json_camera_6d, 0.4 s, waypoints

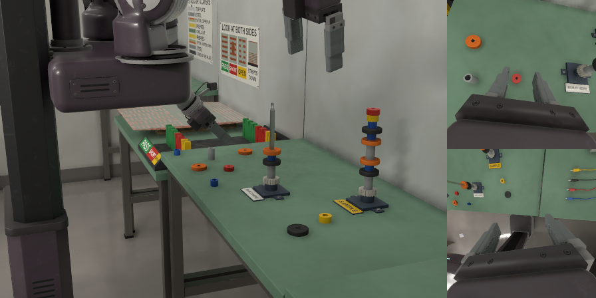R 155 -163 956, 14 83 54, 51 41 -75, 94. L 0 -39 1714, 68 64 37, 27 26 -93, 50. Base. Camera 543, -1 -96 -27
{"right": {"position": [0.155, -0.163, 0.956], "rotation": [0.849, -0.381, 0.366, 0.510, 0.413, -0.755], "gripper": 0.094}, "left": {"position": [0.000, -0.039, 1.714], "rotation": [0.688, -0.726, -0.005, 0.267, 0.260, -0.928], "gripper": 0.050}, "base": [0.000, 0.000, 0.000]}

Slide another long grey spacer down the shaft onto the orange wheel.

{"right": {"position": [0.155, -0.163, 0.957], "rotation": [0.850, -0.380, 0.366, 0.510, 0.413, -0.755], "gripper": 0.094}, "left": {"position": [-0.044, -0.045, 1.849], "rotation": [0.654, -0.738, 0.166, 0.486, 0.241, -0.840], "gripper": 0.043}, "base": [0.000, 0.000, 0.000]}
